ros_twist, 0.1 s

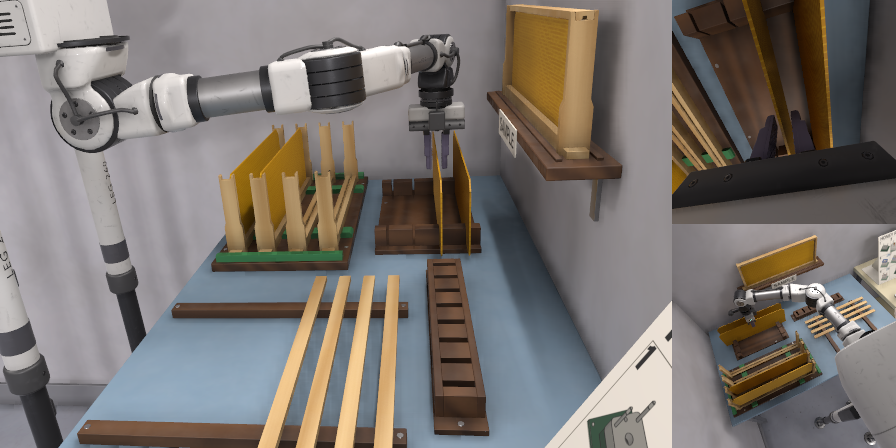R 763 349 129, 0 0 -100, 100 -1 0, 21. Base. Camera 714 -818 458, -14 92 -36, 99 12 -7

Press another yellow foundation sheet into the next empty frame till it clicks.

twist: {linear: {x: 0.000, y: -0.005, z: -0.121}, angular: {x: 0.00, y: 0.00, z: 0.00}}
gripper: {position: 0.021}
cmd_vel: {linear: {x: 0.000, y: 0.000}, angular: {z: 0.00}}
